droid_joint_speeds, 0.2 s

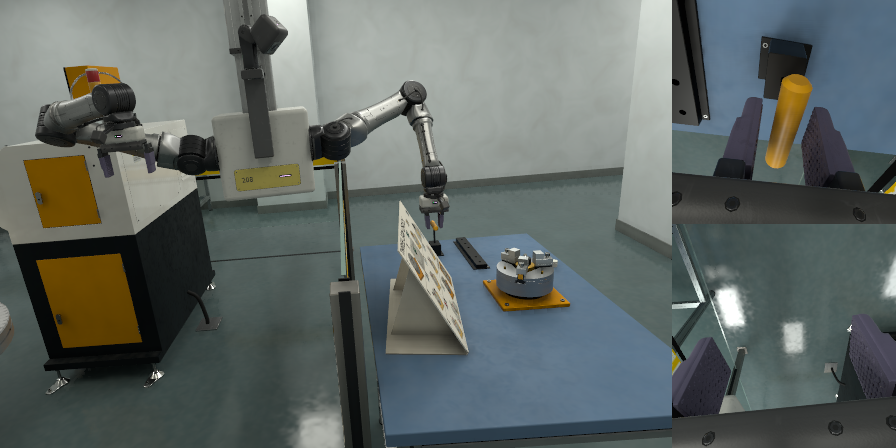R joints 145 66 -119 124 -61 98 -126, 364 -325 463, 0 0 -100, 0 -100 0, 94. L joints 57 129 -114 128 73 -39 -5, 50 563 115, 0 0 -100, -13 -99 0, 34. Torso joints 405. Base. Camera 1543 85 628, -95 8 -30, 11 99 -9

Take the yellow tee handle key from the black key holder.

[-0.01, 0.01, -0.01, 0.02, -0.01, -0.01, 0.00, 0.00, 0.19, -0.18, -0.31, -0.14, -0.25, 0.08, 0.17, 0.64, 0.007, 0.000, 0.000, 0.00]
